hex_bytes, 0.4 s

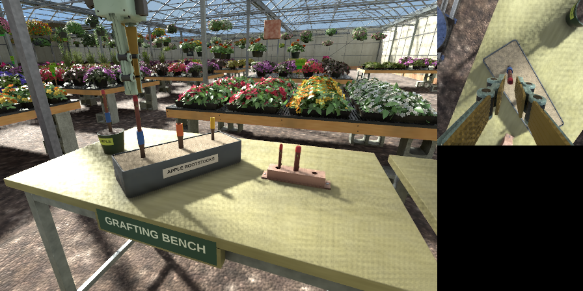R -239 69 662, 0 100 0, 8 0 100, 22. Camera 1173, -1 36 93, 100 2 0

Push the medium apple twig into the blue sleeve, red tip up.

8017FC7EC800800800E03
